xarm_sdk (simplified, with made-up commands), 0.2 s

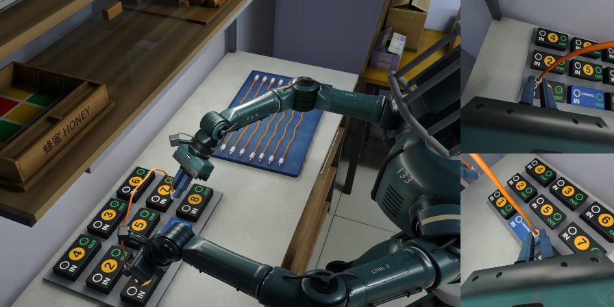R 673 6 963, 46 44 -77, 70 -71 1, 13. L 720 263 962, 62 -17 -77, -27 -96 0, 13. Base. Camera 398 892 1882, 11 -75 -65, -99 -14 0
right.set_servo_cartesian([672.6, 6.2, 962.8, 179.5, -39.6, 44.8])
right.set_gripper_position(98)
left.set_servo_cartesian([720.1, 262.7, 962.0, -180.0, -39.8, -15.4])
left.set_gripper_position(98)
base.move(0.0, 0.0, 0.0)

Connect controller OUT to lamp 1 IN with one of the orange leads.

right.set_servo_cartesian([672.5, 6.6, 962.8, 179.4, -39.6, 44.9])
right.set_gripper_position(0)
left.set_servo_cartesian([720.1, 263.1, 961.9, -180.1, -39.8, -15.3])
left.set_gripper_position(0)
